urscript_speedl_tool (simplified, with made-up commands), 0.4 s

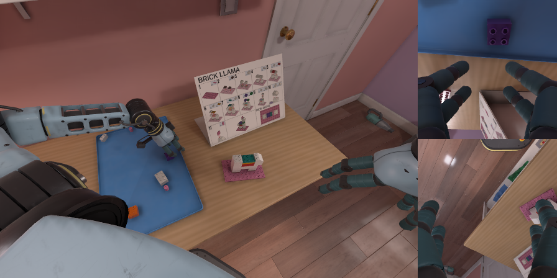R 288 324 118, 0 100 0, -88 0 48, 112, tips 19 -66 131, 19 66 131, -19 66 131, -19 -66 131. L -131 563 407, 31 94 16, -47 1 88, 42, tips 18 29 131, 19 -30 131, -19 -29 131, -19 29 131. Base. Camera 644, 0 79 62, 100 0 0

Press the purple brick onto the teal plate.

right: speedl(in_tool([-0.001, 0.000, 0.000, 0.00, 0.00, 0.00]), a=5)
right: rq_move(0)
right: set_thumb([0.000, 0.000, 0.000])
right: set_index([0.000, 0.000, 0.000])
right: set_middle([0.000, 0.000, 0.000])
right: set_ring([0.000, 0.000, 0.000])
left: speedl(in_tool([0.025, 0.018, 0.019, -0.01, 0.00, -0.03]), a=5)
left: rq_move(159)
left: set_thumb([0.000, 0.000, 0.000])
left: set_index([0.000, 0.000, 0.000])
left: set_middle([0.000, 0.000, 0.000])
left: set_ring([0.000, 0.000, 0.000])
set_base([0.000, 0.000, 0.000])
